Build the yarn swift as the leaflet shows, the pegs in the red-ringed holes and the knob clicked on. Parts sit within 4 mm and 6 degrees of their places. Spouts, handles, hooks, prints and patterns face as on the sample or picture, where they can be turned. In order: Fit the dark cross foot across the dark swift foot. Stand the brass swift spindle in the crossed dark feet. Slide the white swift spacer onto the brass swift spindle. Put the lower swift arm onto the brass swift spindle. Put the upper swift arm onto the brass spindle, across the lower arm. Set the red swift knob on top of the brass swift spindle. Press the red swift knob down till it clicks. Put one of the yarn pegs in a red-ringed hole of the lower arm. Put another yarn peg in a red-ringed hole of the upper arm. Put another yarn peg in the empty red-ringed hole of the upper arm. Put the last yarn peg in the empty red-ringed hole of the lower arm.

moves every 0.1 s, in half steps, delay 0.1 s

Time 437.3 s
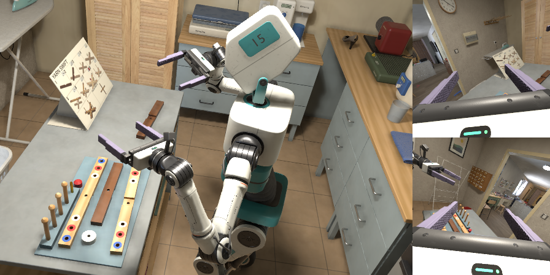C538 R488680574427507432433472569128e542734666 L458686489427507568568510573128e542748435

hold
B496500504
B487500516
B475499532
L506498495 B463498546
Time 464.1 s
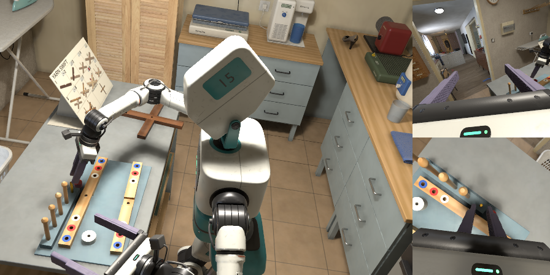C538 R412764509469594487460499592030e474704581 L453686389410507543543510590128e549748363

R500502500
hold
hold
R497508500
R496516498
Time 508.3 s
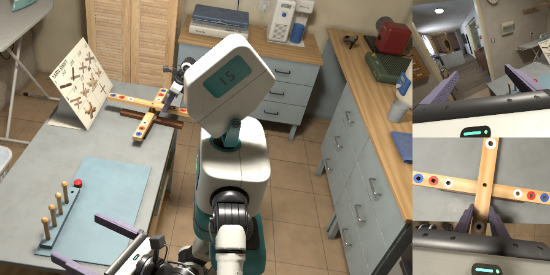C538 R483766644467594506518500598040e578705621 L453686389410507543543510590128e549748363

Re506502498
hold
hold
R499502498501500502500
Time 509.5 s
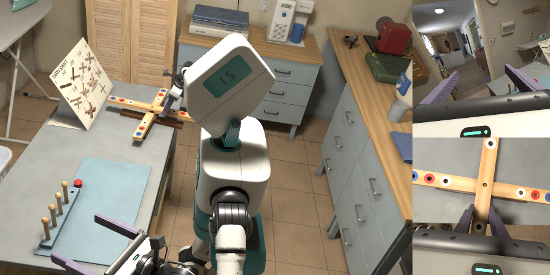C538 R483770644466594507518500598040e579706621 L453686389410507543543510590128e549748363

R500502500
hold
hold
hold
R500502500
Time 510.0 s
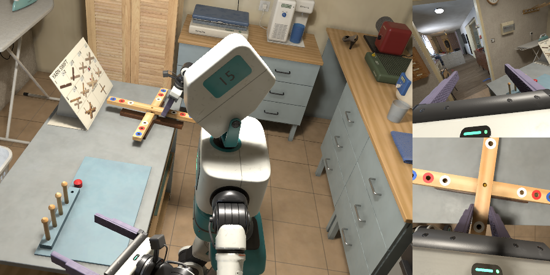C538 R483771644466594507518500598040e579706621 L453686389410507543543510590128e549748363

R500504500
R500506500
R500508500500500503500
R500506500
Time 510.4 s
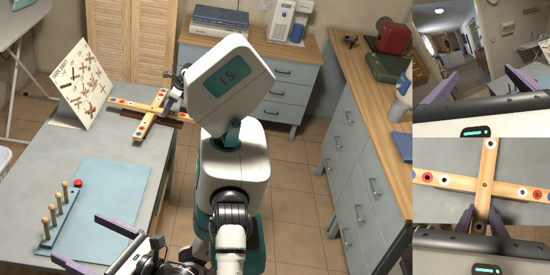C538 R483773644466594507518500598040e579706621 L453686389410507543543510590128e549748363

R500504500
hold
R500500500
hold
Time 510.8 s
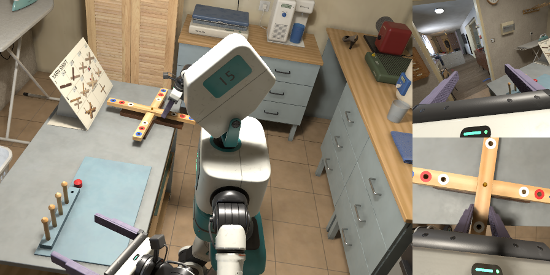C538 R483774644466594506518500598040e579706620 L453686389410507543543510590128e549748363

hold
R500502500
R500506500
R500508500
R500506500
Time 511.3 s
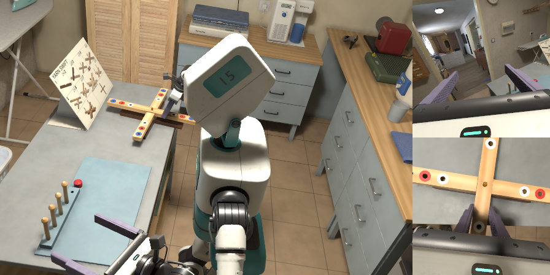C538 R483775644466594506518500598040e579706620 L453686389410507543543510590128e549748363

hold
hold
R500500500500500500517
hold
hold
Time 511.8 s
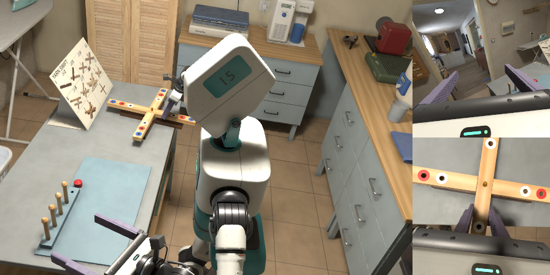C538 R483776644466594506518500598040e579706621 L453686389410507543543510590128e549748363

hold
hold
hold
hold
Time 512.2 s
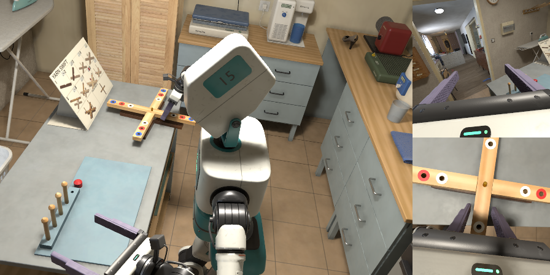C538 R483776644465594506518500598057e579706621 L453686389410507543543510590128e549748363

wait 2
R500488500
R499474496500500500492
R488460477500498500500
R472454456500492500500e483504508
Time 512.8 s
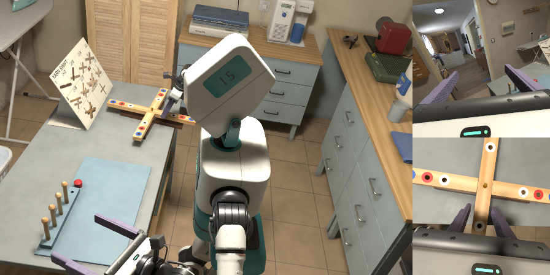C538 R483772643465594506518500598057e579705620 L453686389410507543543510590128e549748363

R458462434500482497500e468504514
R448476417499472498500e456502518
R444488407500466500500e449502518
R444494405500464500500e442504519
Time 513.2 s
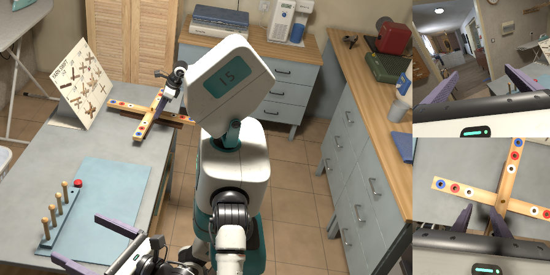C538 R473765628465594501502500600049e573706623 L453686389410507543543510590128e549748363

R445500406500466500500
R445502406498466501500
R445502406498464501500
R445502406500464500500
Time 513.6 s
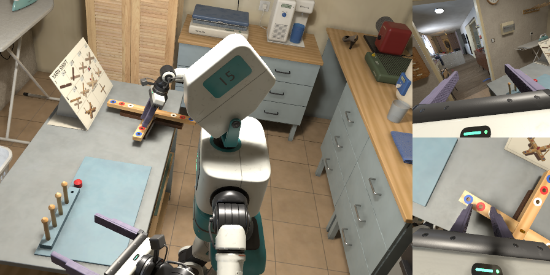C538 R461765607466594492475499597049e559706627 L453686389410507543543510590128e549748363

R445502406500466500500
R446502408498466501500
R446502408498466501500
R446502408500466500500
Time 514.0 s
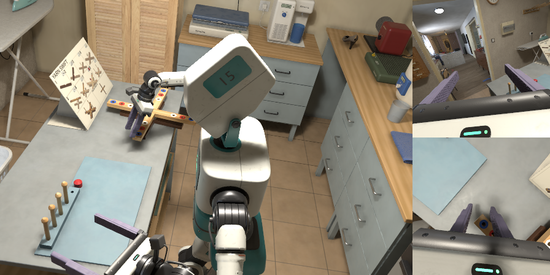C538 R449765586470594483450500587049e540707628 L453686389410507543543510590128e549748363

R446502408500466500500
R446502408498464501500e407502472
R446502408498464501500e407498465
R446500408500466500500
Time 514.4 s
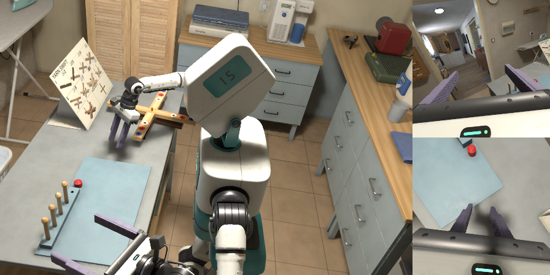C538 R438766568475594477431500572049e518709623 L453686389410507543543510590128e549748363

R446502408500466500500
R448502409498466501500
R448504409498466501500
R448506409500466503500
